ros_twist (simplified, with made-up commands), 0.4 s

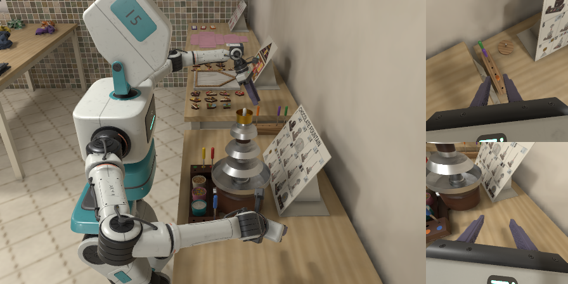R 530 -265 136, 39 66 -64, 87 -50 0, 74. L 582 557 183, 44 -14 -89, -33 -94 -1, 37. Base. Camera 336 -1056 910, 1 86 -51, 100 -2 0

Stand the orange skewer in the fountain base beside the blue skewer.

right_twist: {linear: {x: 0.000, y: 0.000, z: 0.000}, angular: {x: 0.00, y: 0.00, z: 0.00}}
right_gripper: {position: 0.074}
left_twist: {linear: {x: 0.006, y: -0.003, z: -0.021}, angular: {x: 0.00, y: 0.00, z: 0.00}}
left_gripper: {position: 0.037}
cmd_vel: {linear: {x: 0.000, y: 0.000}, angular: {z: 0.000}}
